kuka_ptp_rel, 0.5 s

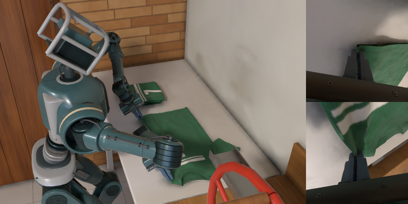R joints 101 47 -130 141 -132 93 16, 345 -258 825, 41 -40 -82, 90 0 44, 3. L joints 97 48 -122 144 44 -76 15, 341 169 825, 43 0 -90, 90 0 43, 4. Torso joints 326. Base. Camera -5 -1207 1863, 24 80 -56, 96 -29 -1

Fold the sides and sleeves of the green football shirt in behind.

R: PTP_REL {A1 1.65, A2 0.55, A3 1.55, A4 -0.90, A5 5.51, A6 -0.94, A7 -3.81}
R: GRIP(31.8)
L: PTP_REL {A1 2.27, A2 0.37, A3 1.13, A4 -1.20, A5 7.00, A6 1.75, A7 -3.28}
L: GRIP(32.0)
